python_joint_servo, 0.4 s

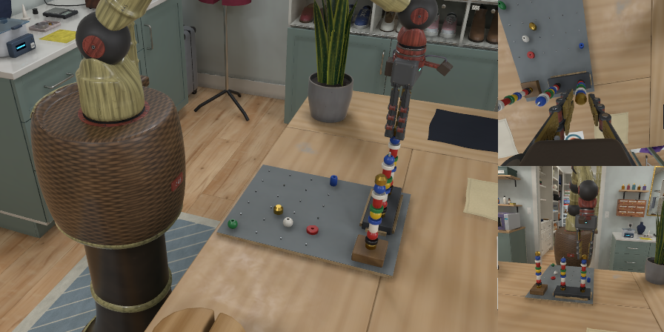R joints -11 36 19 65 0 59 -161, 735 143 232, 0 0 -100, 13 99 0, 32. Torso joints 378. Base. Camera 800 -1042 833, -30 79 -53, 94 35 0
arm.servo_j([-0.200, 0.628, 0.338, 1.138, 0.000, 1.038, -2.817])
arm.gripper.move(0.032)
torso.move(0.378)
base.move(0.000, 0.000, 0.000)

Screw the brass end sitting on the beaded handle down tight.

arm.servo_j([-0.199, 0.628, 0.338, 1.137, 0.003, 1.043, -2.395])
arm.gripper.move(0.000)
